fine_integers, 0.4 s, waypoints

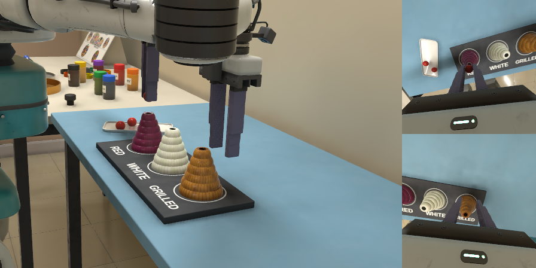R 370 -330 98, 0 0 -100, -12 -99 0, 45. L 367 -62 138, 0 1 -100, -26 -97 0, 24. Camera -146 -954 361, 57 77 -29, 81 -58 5
36983,-33002,9798,31319,-1861,40,4472,36738,-6248,13819,-31096,4105,27,2419

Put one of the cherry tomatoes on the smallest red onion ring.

36969,-33017,9795,31317,-1840,64,4472,36708,-6316,13211,-31110,4125,30,2310
